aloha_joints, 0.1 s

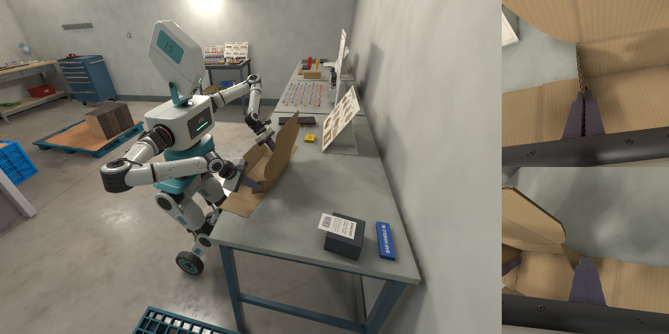R joints 115 67 -118 119 -84 39 63, 494 -176 64, 43 51 -75, -9 -80 -59, 0. L joints 112 47 -123 129 -133 60 90, 505 165 20, 65 -9 -76, -14 -99 0, 2. Torso joints 279. Base. Camera 783 -888 699, -33 76 -57, 93 36 -6
[1.958, 0.818, -2.154, 2.257, -2.329, 1.052, 1.577, 0.02, 2.006, 1.166, -2.065, 2.082, -1.462, 0.689, 1.099, 0.00, 0.279, 0.000, 0.000, 0.000]

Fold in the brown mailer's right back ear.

[1.934, 0.800, -2.169, 2.221, -2.299, 1.027, 1.559, 0.02, 2.106, 1.042, -2.124, 2.228, -1.804, 0.768, 1.536, 0.00, 0.277, 0.000, 0.000, 0.000]
